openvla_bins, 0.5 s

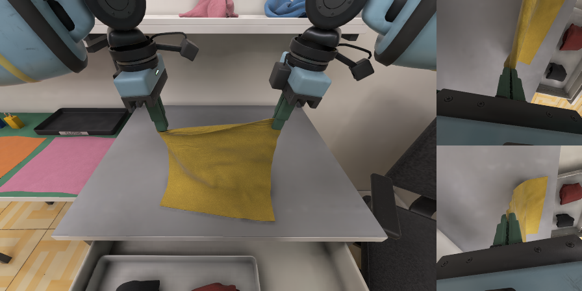R 125 -49 378, -15 70 69, -1 70 -71, 2. L -119 -46 378, 8 72 69, 0 70 -72, 2. Base. Head 0 42. Camera 524, 0 -74 -67

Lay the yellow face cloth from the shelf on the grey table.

129 119 175 144 128 128 9 128 119 174 146 128 128 2 128 128 128 128 128
